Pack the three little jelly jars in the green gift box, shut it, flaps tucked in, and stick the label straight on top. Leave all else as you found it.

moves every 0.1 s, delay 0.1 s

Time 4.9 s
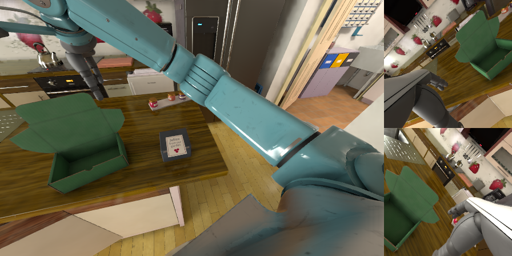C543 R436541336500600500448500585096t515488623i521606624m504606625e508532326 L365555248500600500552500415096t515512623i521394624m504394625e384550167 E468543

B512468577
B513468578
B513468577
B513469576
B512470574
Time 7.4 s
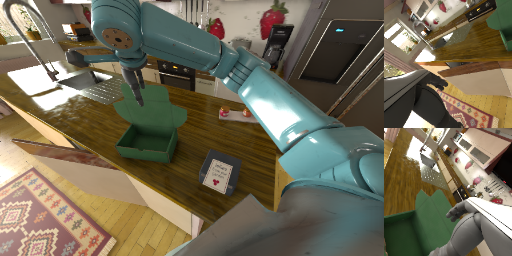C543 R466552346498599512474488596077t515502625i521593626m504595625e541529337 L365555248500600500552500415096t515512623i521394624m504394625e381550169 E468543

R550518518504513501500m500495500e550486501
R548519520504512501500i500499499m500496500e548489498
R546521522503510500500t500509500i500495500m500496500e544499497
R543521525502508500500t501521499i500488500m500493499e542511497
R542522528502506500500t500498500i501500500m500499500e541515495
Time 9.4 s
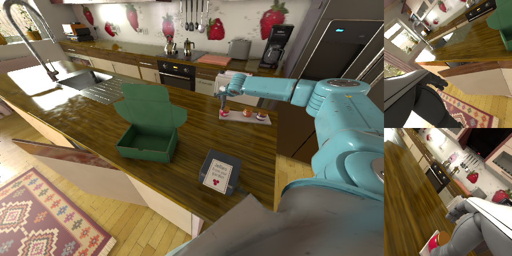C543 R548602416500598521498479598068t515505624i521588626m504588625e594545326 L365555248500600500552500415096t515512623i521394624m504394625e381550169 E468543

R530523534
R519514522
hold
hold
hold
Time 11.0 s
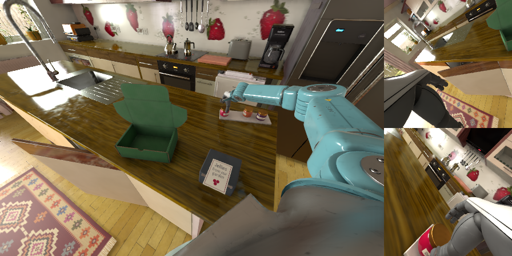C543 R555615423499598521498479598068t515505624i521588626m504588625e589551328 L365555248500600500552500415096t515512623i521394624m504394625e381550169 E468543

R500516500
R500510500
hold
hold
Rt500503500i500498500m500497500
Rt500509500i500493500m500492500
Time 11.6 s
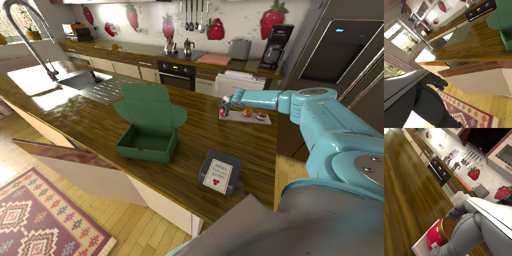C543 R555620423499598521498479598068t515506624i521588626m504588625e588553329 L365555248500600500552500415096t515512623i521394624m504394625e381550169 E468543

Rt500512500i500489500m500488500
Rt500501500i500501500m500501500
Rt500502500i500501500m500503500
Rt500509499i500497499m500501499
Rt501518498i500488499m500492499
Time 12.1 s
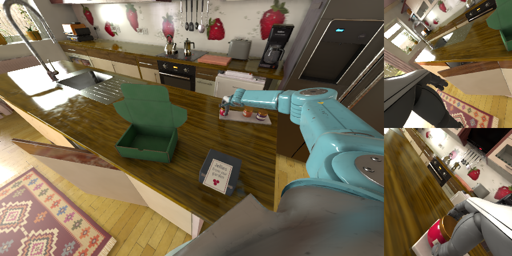C543 R555620423499598521498479598055t515514624i521582625m504583625e588553329 L365555248500600500552500415096t515512623i521394624m504394625e381550169 E468543

hold
Rt501516498i499487499m500492500
Rt501517497
Rm500493499
hold
hold
R501500500
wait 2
R501481500
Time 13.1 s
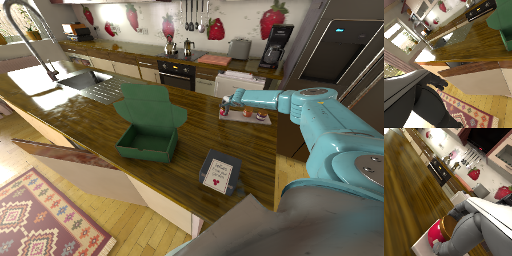C543 R555620423499598521498479598051t515515624i521580626m504580625e588553329 L365555248500600500552500415096t515512623i521394624m504394625e381550169 E468543

R500463499
R494456492e513480495
R489462483
R482475471
R475488461
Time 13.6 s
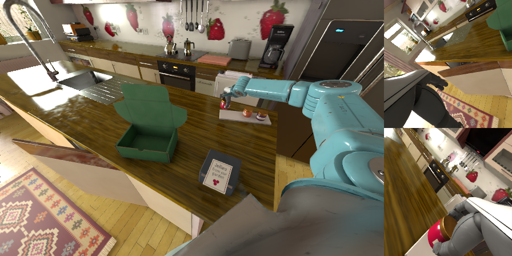C543 R551603416500598521498479598051t515515624i521580626m504580625e595545325 L365556248500600500552500415096t515512623i521394624m504394625e381550169 E468543

R472494456
R471496455
R471497455499500500500
R471497455
R471497455
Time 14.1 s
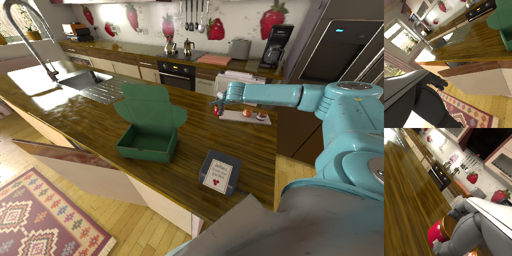C543 R536600392500598521498479598051t515515624i521580626m504580625e600545322 L365556248500600500552500415096t515512623i521394624m504394625e381550169 E468543

R471497455
R471497455e489498508
R471496456
R471496456
R471497455
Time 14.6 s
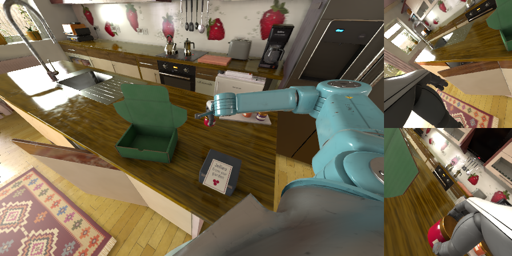C543 R520598368500598521498479598051t515515624i521580626m504580625e594545326 L365556248500600500552500415096t515512623i521394624m504394625e381550169 E468543

R470497456
R468497458e462502519
R463497463e452502520
R458497469e446503519
R453499479e442503515
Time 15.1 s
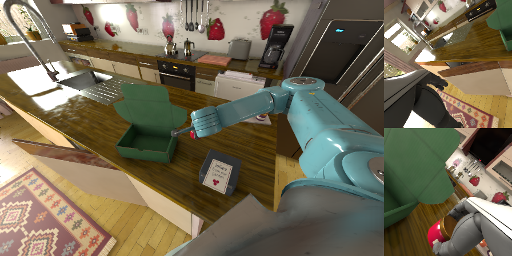C543 R502597348500598521498479598051t515515624i521580626m504580625e572547336 L365556248500600500552500415096t515512623i521394624m504394625e381550169 E468543

R450499488e441504509
R448500498e445503504
R448501505e450501500
R448501510e455501497
R449501512e456501494
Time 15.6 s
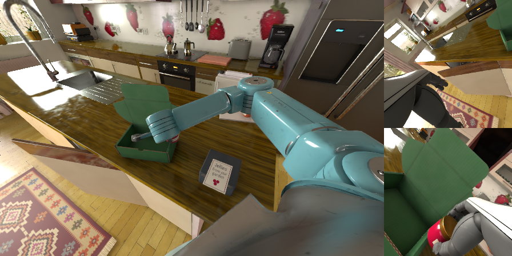C543 R474597347500598520498480598051t515515624i521580626m504580625e543549338 L365556248500600500552500415096t515512623i521394624m504394625e381550169 E468543

R449501512e458500492
R449501513e458500489
R448500513t500517497e459499486
R449500513
R449501514
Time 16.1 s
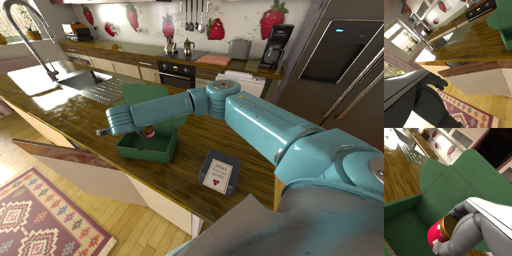C543 R447598353500598520498480598051t515515624i521580626m504580625e519549331 L365555248500600500552500415096t515512623i521394624m504394625e381550169 E468543

R452501513
R470500508
hold
hold
hold
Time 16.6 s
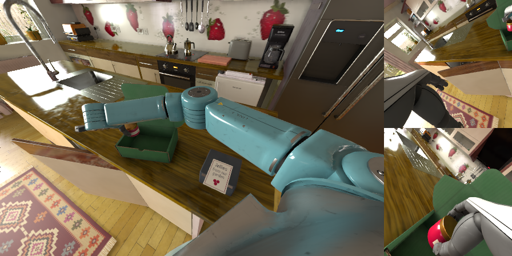C543 R434598357500598520498480598051t515515624i521580626m504580625e507549324 L365555248500600500552500415096t515512623i521394624m504394625e381550169 E468543

R500500501
hold
R500507501
R500519501
R500529500
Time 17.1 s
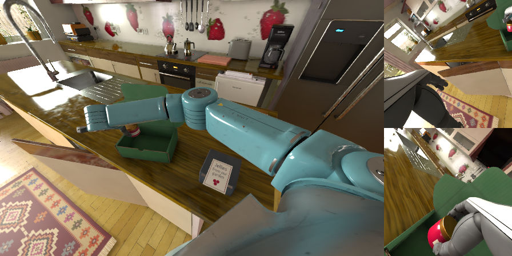C543 R433602357500598520498480598051t515515624i521580626m504580625e507552323 L365555248500600500552500415096t515512623i521394624m504394625e381550169 E468543

R500532500
R500532500e497514495
R500530500e496513494
R500525500
R500518500
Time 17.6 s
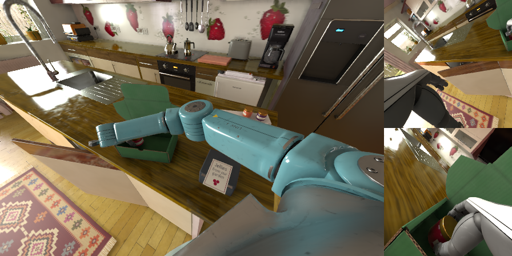C543 R433618357500598521498479598051t515515624i521580626m504580625e506560320 L365555248500600500552500415096t515512623i521394624m504394625e381550169 E468543

R500511500t500509499i500495499m500497499
R500504500t500501500i500500501m500499500
Rt500499500i500501500m500501500
Rt500499500i500501500m500502500
Rt500499500i500502500m500503500
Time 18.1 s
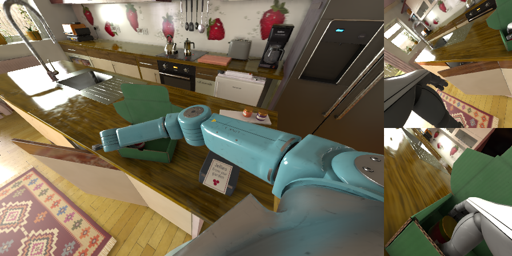C543 R433621357500598521498479598054t515512624i521581626m504581625e506561319 L365555248500600500552500415096t515512623i521394624m504394625e381550169 E468543

Rt500498500i500503500m500503500
Rt500495500i500504500m500503500
Rt500496500
hold
Rt501500500
hold
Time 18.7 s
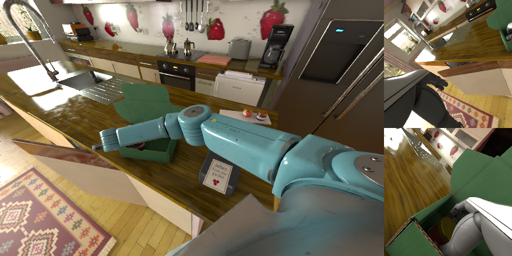C543 R433621357500598521498479598062t515508624i521586626m504585625e506561319 L365555248500600500552500415096t515512623i521394624m504394625e381550169 E468543

hold
R500478499
R500455497
R502445497
R508450496t500497500i500503500m501503500
R524466492
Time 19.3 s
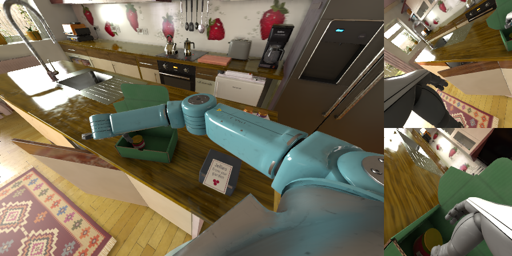C543 R435601356499598521498479598064t515508624i521586626m504586625e509552324 L365555248500600500552500415096t515512623i521394624m504394625e381550169 E468543

R542483490t500497500m500503500
R552495489e543497523
R554499488e543498519
R553501487
R553502488
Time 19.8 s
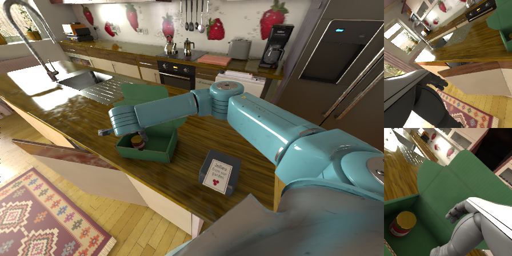C543 R460596349499598521498479598069t515505624i521588626m504589625e532550335 L365556248500600500552500415096t515512623i521394624m504394625e381550169 E468543

R553501489
R554501490e545493507
R555502493e546486504
R554503498e552490501
R554504506e555496495
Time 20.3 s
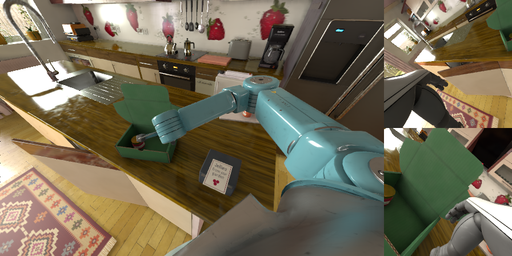C543 R489597345499598521498479598069t515505624i521588626m504589625e557547338 L365556248500600500552500415096t515512623i521394624m504394625e381550169 E468543

R553504513e559497490
R550504520e560496485
R547505526
R544505531
R542505534
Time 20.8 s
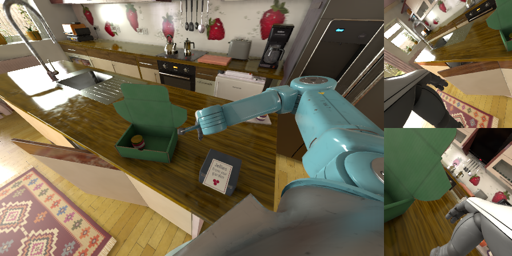C543 R515598357499598521498479598069t515505624i521588626m504589625e588545329 L365555248500600500552500415096t515512623i521394624m504394625e381550169 E468543

R542506534
R542505534
R541505535
R541505535
R542505534
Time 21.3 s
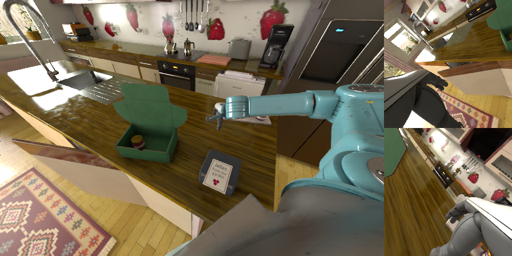C543 R537601375500598520498480598069t515505624i521588626m504589625e606545316 L365555248500600500552500415096t515512623i521394624m504394625e381550169 E468543

R542504534
R541505534
R541505535
R542505535
R541504534
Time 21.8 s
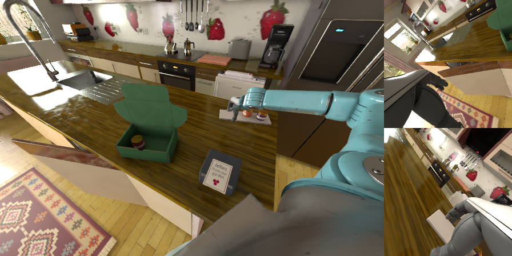C543 R558604392500598520498480598069t515505624i521588626m504589625e611544310 L365555248500600500552500415096t515512623i521394624m504394625e381550169 E468543

R541505534
R541505534
R541505535
R541505535
R542505534e485501518
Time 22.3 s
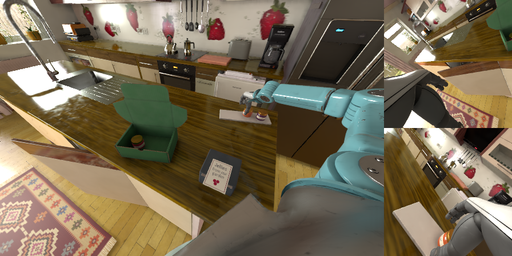C543 R582607412499598520498480598069t515505624i521588626m504589625e608545313 L365555248500600500552500415096t515512623i521394624m504394625e381550169 E468543

R539504532
R525501521
R510502507
hold
hold
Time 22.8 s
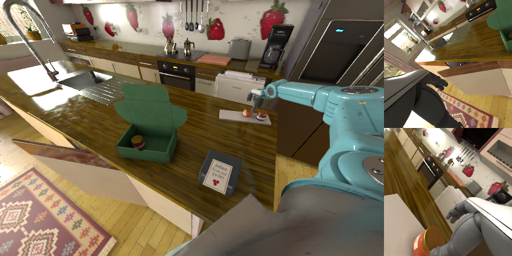C543 R593608421499598521498479598069t515505624i521588626m504589625e603547319 L365556248500600500552500415096t515512623i521394624m504394625e381550169 E468543

R498510500
R497519500
R498521500
R499518499
R500516499
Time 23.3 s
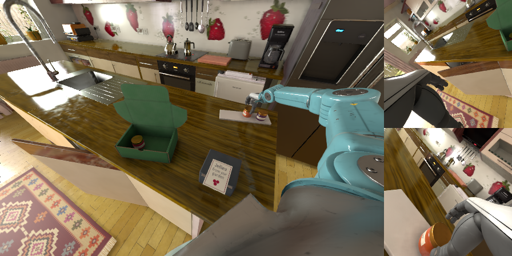C543 R592616421500598521498479598069t515505624i521588626m504589625e601549320 L365556248500600500552500415096t515512623i521394624m504394625e381550169 E468543

R501515500
R500510500
hold
hold
R500500500t500503500i500499500m500497500
Rt500509500i500494500m500492500
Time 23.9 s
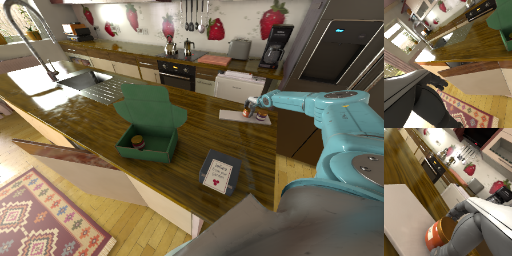C543 R592620421500598521498479598068t515506624i521588626m504588625e600551321 L365556248500600500552500415096t515512623i521394624m504394625e381550169 E468543

Rt500512500i500490500m500488500
Rt500499500i500490500m500495500
Rt500495500i500496500m500495500
Rt500504500i500500499m500499500
Rt501514499i500496499m500497499
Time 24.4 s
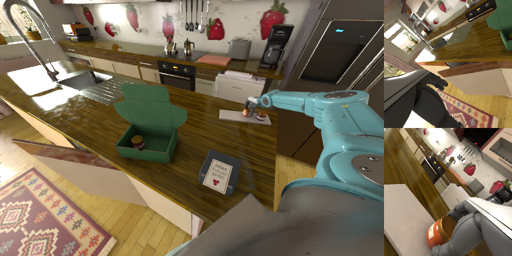C543 R592620421500598521498479598055t515509624i521579626m504578625e599551321 L365556248500600500552500415096t515512623i521394624m504394625e381550169 E468543

Rt501520498i500492499m500496499
Ri500490499m500494499
Rt501517497i499488498m501492498
Ri499487498
hold
Rt500518498i500489499m500493499
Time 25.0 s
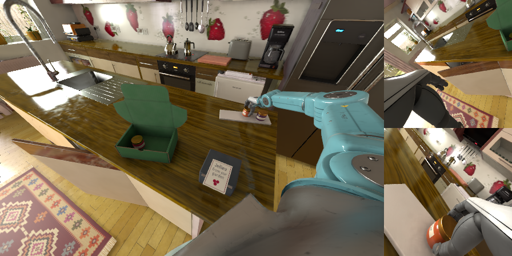C543 R592621421500598521498479598050t515513624i521579625m504578625e599551321 L365556248500600500552500415096t515512623i521394624m504394625e381550169 E468543

R500496500
R500481500
R499464499
R492457493
R483462486
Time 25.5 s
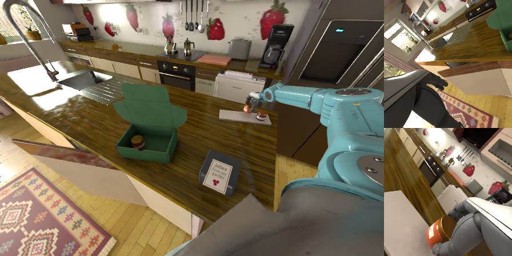C543 R591609420500598521498479598050t515513625i522578625m504578625e604546318 L365556248500600500552500415096t515512623i521394624m504394625e381550169 E468543

R471476478
R461488471
R457495467
R457496466
R457497466
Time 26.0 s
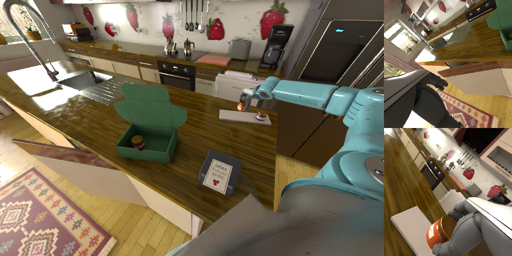C543 R572601405500598521498479598050t515513625i522578625m504578625e611544310 L365556248500600500552500415096t515512623i521394624m504394625e381550169 E468543

R457496467
R456496467t502519497
R456497467
R456497466
R457496466
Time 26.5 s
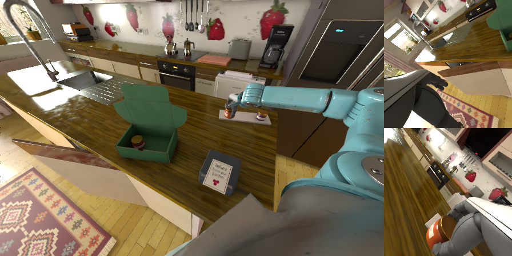C543 R548599387500598521498479598050t515513625i522578625m504578625e609544312 L365556248500600500552500415096t515512623i521394624m504394625e381550169 E468543

R457496467e485499517
R457496467e480499520
R457496467e476500522
R457497467e471501524
R457496467e466500525
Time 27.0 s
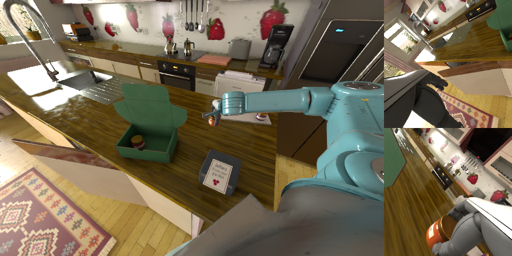C543 R525597369500598521498479598050t515513625i522578625m504578625e598544323 L365556248500600500552500415096t515512623i521394624m504394625e381550169 E468543

R457496467e460502525
R457497467e455503524
R456497467e449502523
R454497471e443502520
R452498475e442502516
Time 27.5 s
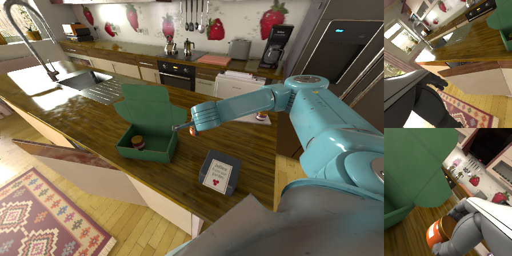C543 R502595352500598521498479598050t515513625i522578625m504578625e573545335 L365556248500600500552500415096t515512623i521394624m504394625e381550169 E468543

R450498482e440502510
R448499488e442503505
R446501496e446502501
R446502504
R447502510
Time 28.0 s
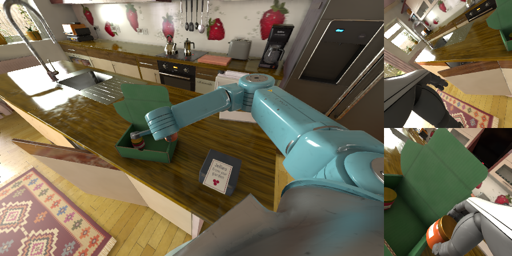C543 R474596347500598521498479598050t515513625i522578625m504578625e543547338 L365555248500600500552500415096t515512623i521394624m504394625e381550169 E468543

R448503514
R449503516
R452503515e460501486
R470502510e474499490
R490500504
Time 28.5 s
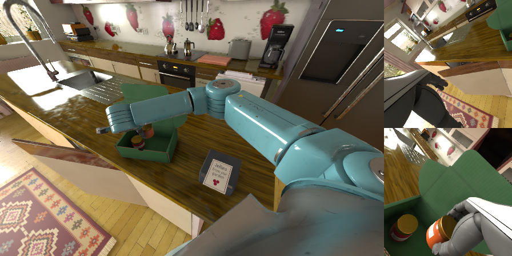C543 R449598354500598520498480598050t516513625i522578625m504578625e522548332 L365556248500600500552500415096t515512623i521394624m504394625e381550169 E468543

hold
hold
hold
hold
R499499501
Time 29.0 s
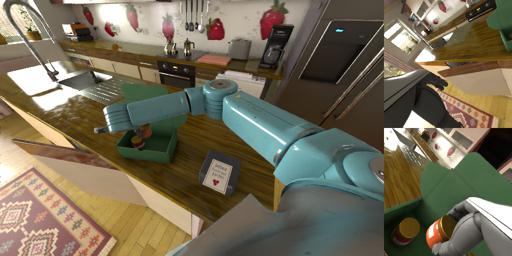C543 R449598354500598521498479598050t516513625i522578625m504578625e522548332 L365556248500600500552500415096t515512623i521394624m504394625e381551169 E468543

hold
hold
hold
R501514500
R502528500
R503534500
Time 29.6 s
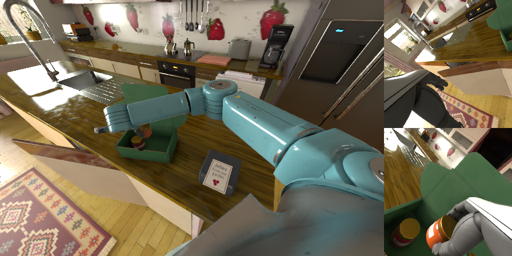C543 R449602355500598521498479598050t516513625i522578625m504578625e522551332 L365556248500600500552500415096t515512623i521394624m504394625e381551169 E468543

R502533500e498516497
R500533499e497515496
R500530499e498515496
R500523499e498512496
R500516500t500514498i499492499m501495499e498508497
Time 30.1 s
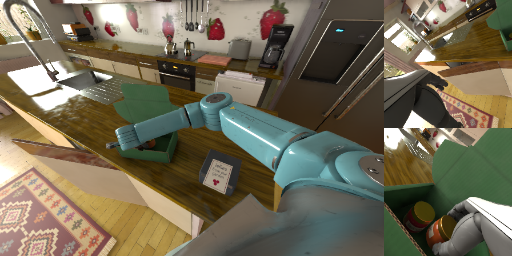C543 R450619354500598521498479598050t516513625i522578625m504578625e521559330 L365555248500600500552500415096t515512623i521394624m504394625e381550169 E468543

R500508500t500505500i500497500m500498500
Rt500499500i500501500m500501500
Rt500499500i500501500m500501500
Rt500499500i500502500m500502500
Rt500498500i500502500m500503500
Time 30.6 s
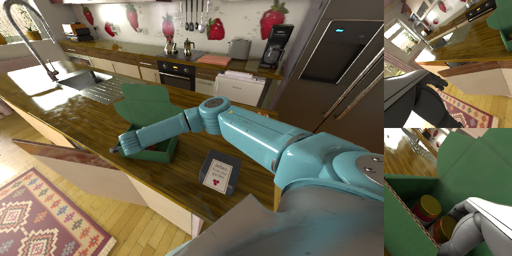C543 R450622355500598521498479598054t515511625i522580625m504579625e521560329 L365556248500600500552500415096t515512623i521394624m504394625e381550169 E468543

Rt500496500i500505500m500506500
hold
Rt500499500
hold
Ri499500500
hold
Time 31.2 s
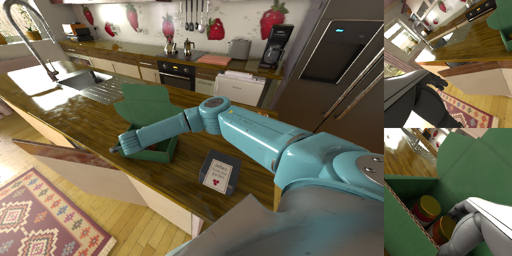C543 R450622355500598521498479598062t515508625i521585625m504585625e521560329 L365555248500600500552500415096t515512623i521394624m504394625e381550169 E468543

hold
R500477499 Lt500495501i500505501m500506500
R500454498 Lt500489501i500511501m500511500
R502444497e505470508 Lt500489501i500512501m500512500
R508449495t500497500i500504500m500504500e508471508 Lt500488500i500512500m500512500
R525465491e522480511 Lt500488500i500511500m500512500
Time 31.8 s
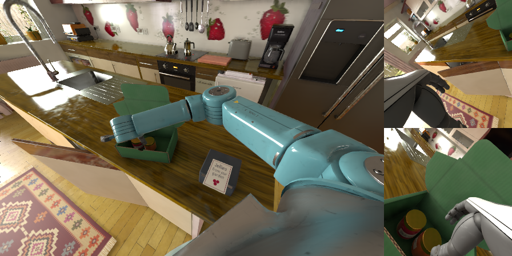C543 R451601353499598521498479598064t515507625i521586626m504586625e524549333 L365555248500600500552500415076t515499625i521409626m504407625e381550169 E468543

R542483487 Lt500488500i500511500m500512500
R552494486 Lt500488500i500511500m500512500
R555500487 Lt500489500i500511500m500512500
R555502490e548500507 Lt500490500i500512500m500512500
R555502495e551497504 Lt500491500i500512500m500512500
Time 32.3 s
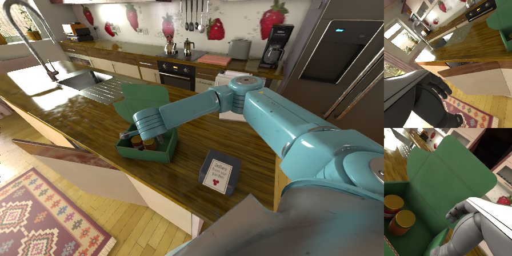C543 R477596347499598521498479598069t515505625i521589625m504589625e546547338 L365555248500600500552500415040t515481625i521427626m504427625e381550169 E468543

R555503502e554497500 Lt500490500i500506500m500505500
R556504508e559497495 Lt500501500
R554504514 Lt500492498i500507498m500504499
R551505520 Lt500498500i500502500m500502500
R549505524 Lt500494499i500504499m500502499
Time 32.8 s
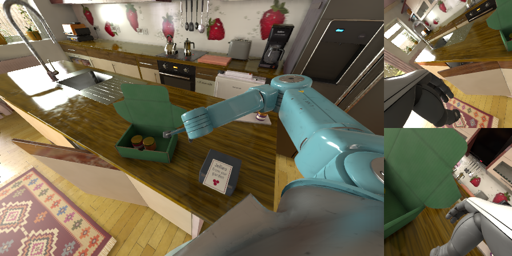C543 R506598352499598521498479598069t515505625i521589625m504589625e578546334 L365555248500600500552500415021t515472624i521437625m504435625e381550169 E468543

R549505527 Lt501487497i500507498m500504499
R548505528 Lt500499500i500499500m500501500
R548504528 Lt500504501i500495501m500499501
R548504528
R548505528
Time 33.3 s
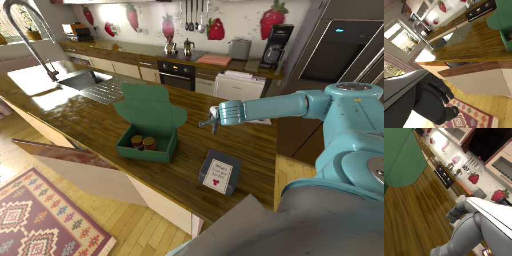C543 R532600366500598520498480598069t515505625i521589625m504589625e604545318 L365555248500600500552500415020t515470624i521435625m504435625e381550169 E468543

R548505528
R548505528
R548504528
R547504528
R547504528
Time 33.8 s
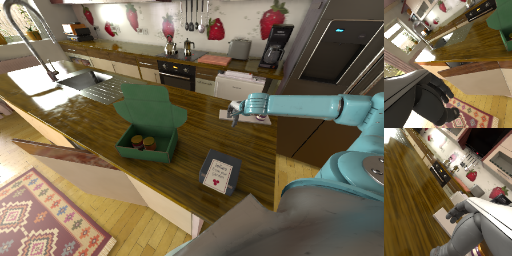C543 R558603382499598520498480598069t515505625i521589625m504589625e615543304 L365555248500600500552500415022t515472624i521434625m504435625e381550169 E468543

R548505528
R548505528e505502492
R548505528
R548504528
R547503528
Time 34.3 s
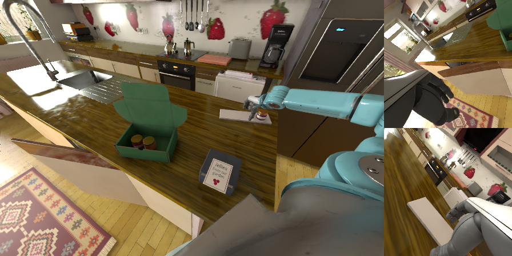C543 R584605396499598520498480598069t515505625i521589625m504589625e618542301 L365554248500600500552500415022t515472624i521434625m504435625e381549169 E468543

R547504528
R547505527
R544505526
R542504524e486504520
R530502518e487503516
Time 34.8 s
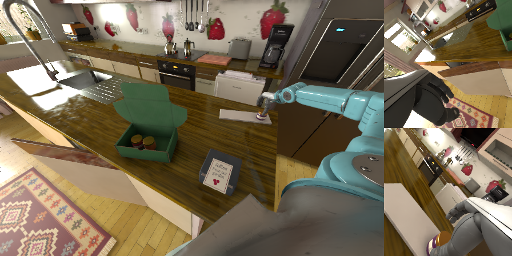C543 R608608410499598520498480598069t515505625i521589625m504589625e613545308 L365555248500600500552500415022t515472624i521434625m504435625e381550169 E468543

R514501508e494501509
Re499501502
hold
R501500500
hold
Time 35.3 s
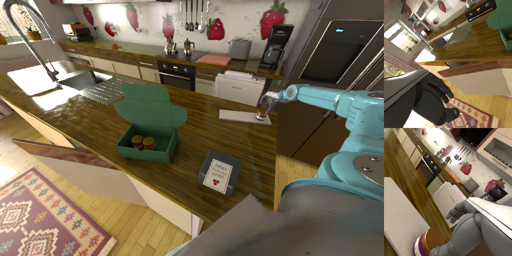C543 R611608413500598521498479598069t515505625i521589625m504589625e611545310 L365555248500600500552500415022t515472624i521434625m504435625e381550169 E468543

hold
R500505500
R499512500
R499517500
R500519500
